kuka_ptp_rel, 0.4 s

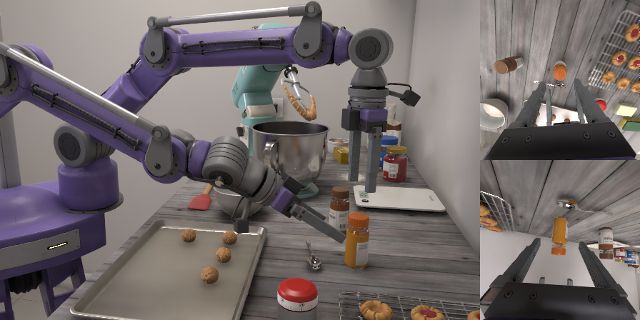R joints -43 54 112 31 40 -44, 537 459 88, 29 76 -58, -94 35 0, 80. L joints 31 46 83 3 86 -144, 559 518 174, 0 0 -100, 92 -38 0, 58. Torso joints 320. Camera 1082 -109 421, -80 54 -26, 56 83 0

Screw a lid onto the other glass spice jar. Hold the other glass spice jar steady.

END
